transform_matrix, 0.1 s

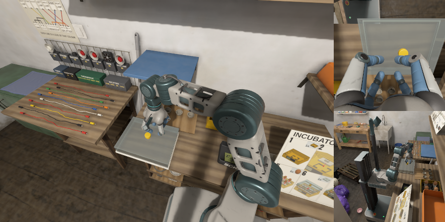R 359 354 995, 0 0 -100, 70 71 0, 46, tips 0 -33 157, 32 0 158, 0 32 158, -32 0 157. Base. Head 18 48. Camera 15 188 1547, 64 21 -74, 31 -95 0
matrix: -0.713 0.701 -0.002 0.359 0.701 0.713 0.000 0.354 0.002 -0.002 -1.000 0.995; gripper: 0.046; thumb: 0.000 -0.033 0.157; index: 0.032 0.000 0.158; middle: 0.000 0.032 0.158; ring: -0.032 0.000 0.157
base: 0.000 0.000 0.000
head: 0.315 0.839

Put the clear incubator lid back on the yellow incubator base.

matrix: -0.715 0.700 -0.002 0.343 0.700 0.715 0.006 0.392 0.006 0.003 -1.000 0.993; thumb: 0.000 -0.032 0.157; middle: 0.000 0.033 0.158; ring: -0.033 0.000 0.158
head: 0.312 0.838
